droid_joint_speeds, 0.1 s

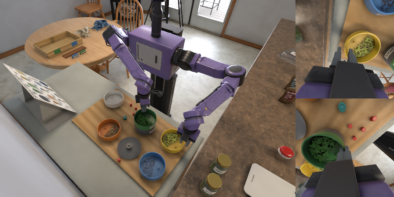R joints 124 -19 59 74 -21 -78 139, 413 165 98, 0 0 -100, -70 -71 0, 4. L joints 150 76 24 101 -50 -98 46, 460 460 89, 0 0 -100, 0 -100 0, 24. Torso joints 749. Base. Camera 930 533 878, -57 -38 -73, -57 82 2

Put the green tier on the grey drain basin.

[-0.01, -0.01, -0.01, -0.02, 0.01, -0.01, -0.01, 0.72, 0.00, -0.01, 0.00, 0.00, 0.00, 0.00, 0.00, 0.75, 0.000, 0.000, 0.000, 0.00]
